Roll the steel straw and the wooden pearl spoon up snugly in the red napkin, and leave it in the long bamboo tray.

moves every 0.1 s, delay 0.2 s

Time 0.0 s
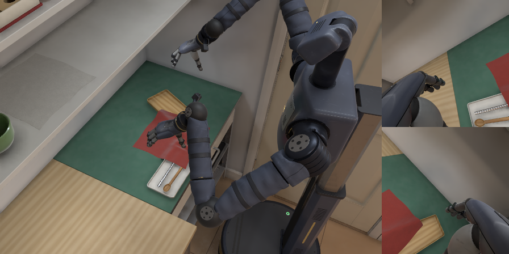C549 R502748553500600500403500522096t515488623i521606624m504606625r487607622l472604602e588655573 L485758455500600500597500478096t515512623i521394624m504394625r487393622l472396602e521749380

hold
R500502500 L500502500
R500507500e500507500 L500507500e500507500
R500514500e501515500 L500514500e500515500
R500521500e500520500 L500521500e500521500
R500525500e498523501 L500525500e502523499
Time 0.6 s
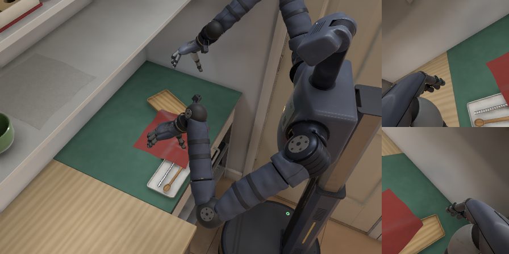C549 R502752553500600500403500522096t515488623i521606624m504606625r487607622l472604602e588659573 L485762455500600500597500478096t515512623i521394624m504394625r487393622l472396602e521752380

R500525500e498523501 L500525500e502522499
R500521500e499521501 L500521500e500520499
R500519500e500520500 L500519500e500519500
R500519500e500519500 L501519500e500520500
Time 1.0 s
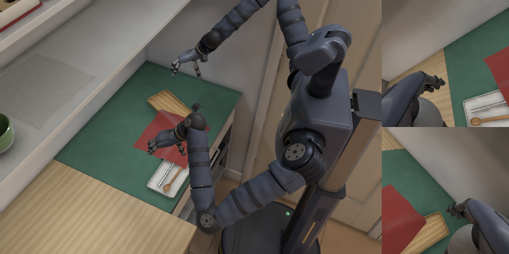C549 R502762554500600500403500522096t515488623i521606624m504606625r487607622l472604602e587669574 L485772456500600500597500478096t515512623i521394624m504394625r487393622l472396602e522762379

R500518499e500519500 L501519500e500520500
R500519500e500519500 L500519500e500519500
R500519500e500519500 L500518500e500519500
R501518500e501519500 L500518500e499519500
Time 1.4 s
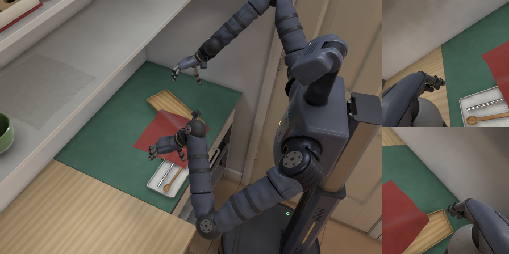C549 R502771553500600500403500522096t515488623i521606624m504606625r487607622l472604602e587677574 L485781456500600500597500478096t515512623i521394624m504394625r487393622l472396602e522770379

R501517500e502518499 L500517500e499519500
R500514500e503516498 L500513499e498517501
Re502510498 L500507500e498510501
R500501500
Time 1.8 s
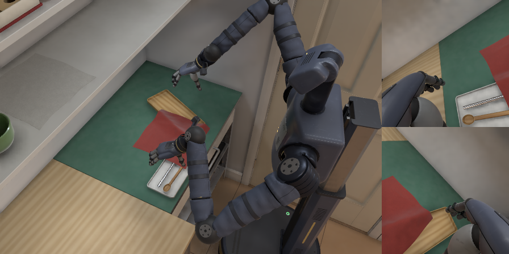C549 R502778554500600500403500522096t515488623i521606624m504606625r487607622l472604602e588685573 L485788455500600500597500478096t515512623i521394624m504394625r487393622l472396602e521779380

hold
hold
hold
hold
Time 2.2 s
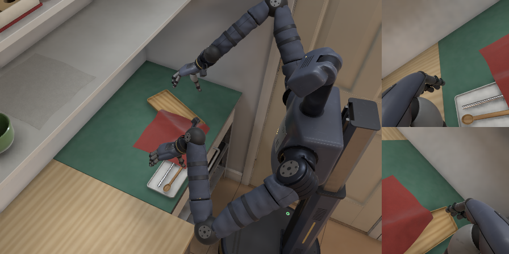C549 R502779554500600500403500522096t515488623i521606624m504606625r487607622l472604602e588686573 L485789456500600500597500478096t515512623i521394624m504394625r487393622l472396602e521779380

B500500505
B500500515
B500500530
R499500498 L500500498 B500500543
L500500497 B500500554
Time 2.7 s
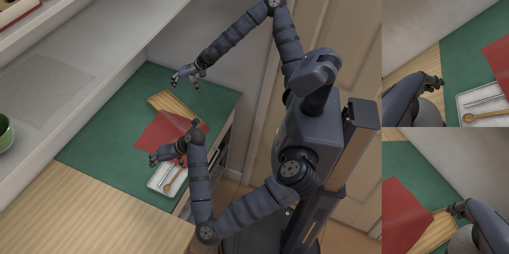C549 R499779550500600500402500519096t515488623i521606624m504606625r487607622l472604602e583686572 L485789452500600500598500481096t515512623i521394624m504394625r487393622l472396602e524779376

R499499498 B500500562
R500499498 B500500569
L500500499 B500500572
B500500573
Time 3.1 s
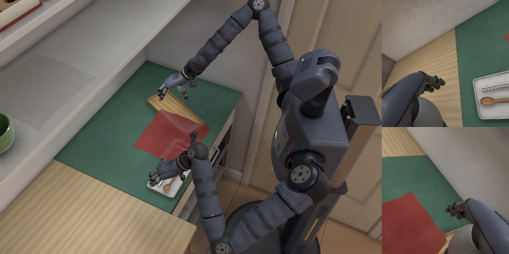C549 R484779528500600500400500502096t515488623i521606624m504606625r487607622l472604602e561686563 L487789428500600500600500498096t515512623i521394624m504394625r487393622l472396602e540779360

B500500571
R500500500 B500500566
B500500558
B500500549
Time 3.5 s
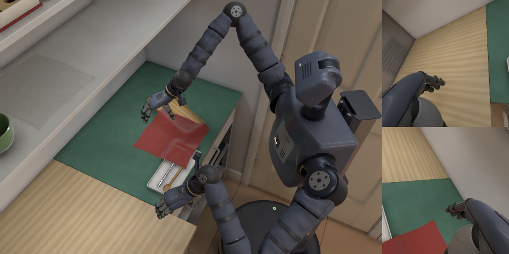C549 R471779496500600500402500480096t515488623i521606624m504606625r487607622l472604602e539686548 L496789400500600500598500520096t515512623i521394624m504394625r487393622l472396602e563779345

B500500537
R500500502 L500500502 B500500524
B501500510
R500500503 L499500502 B508500502
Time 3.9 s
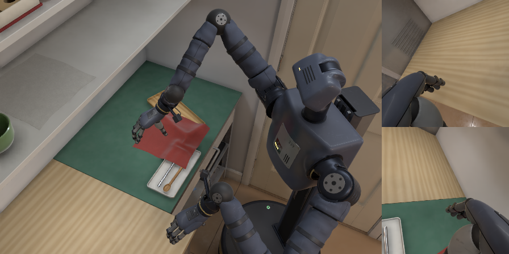C549 R466779476500600501406500467096t515488623i521606624m504606625r487607622l472604602e528686538 L504789384500600500594500533096t515512623i521394624m504394625r487393622l472396602e576779339

R500500502 B521500499
L497501500 B536500499
B548500499
B554500499
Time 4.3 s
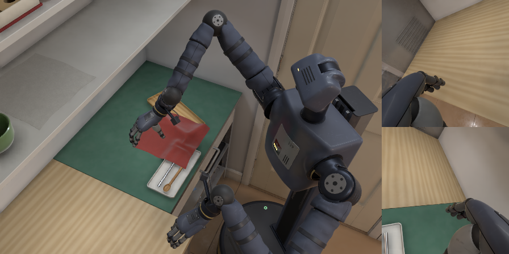C549 R461778474499600500406499466096t515488623i521606624m504606625r487607622l472604602e520686536 L500788382499600500594501534096t515512623i521394624m504394625r487393622l472396602e568779337

B552500500
B545500500
B533500500
B518500500
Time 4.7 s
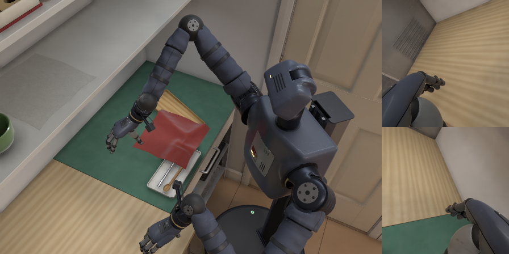C549 R438779465500600500406501466096t515488623i521606624m504606625r487607622l472604602e499686528 L477789374501600500594499534096t515512623i521394624m504394625r487393622l472396602e547779329

hold
hold
hold
hold
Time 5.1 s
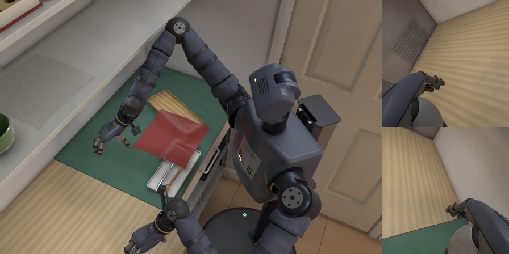C549 R432779463500600500406500466096t515488623i521606624m504606625r487607622l472604602e494686526 L471789371500600500594500534096t515512623i521394624m504394625r487393622l472396602e542779328

hold
hold
hold
hold
